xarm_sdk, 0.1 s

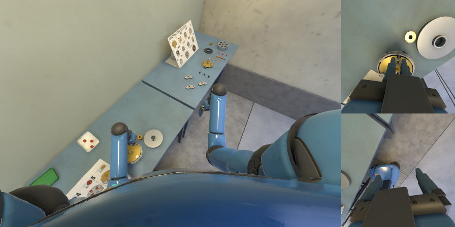R 474 -324 179, 0 0 -100, 0 -100 0, 94. L 382 198 95, 0 0 -100, -24 -97 0, 17. Base. Camera 96 -11 895, 50 -8 -86, -17 -99 0
right.set_servo_cartesian([474.5, -323.7, 179.2, 180.0, -0.1, 0.0])
right.set_gripper_position(850)
left.set_servo_cartesian([381.7, 197.6, 95.1, -180.0, -0.2, -13.6])
left.set_gripper_position(153)
base.move(0.0, 0.0, 0.0)

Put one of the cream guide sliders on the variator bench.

right.set_servo_cartesian([474.7, -323.6, 179.1, 180.0, -0.2, 0.0])
left.set_servo_cartesian([396.5, 204.5, 105.1, -180.0, -0.1, -13.6])
left.set_gripper_position(71)
base.move(-0.1, 0.1, 0.0)
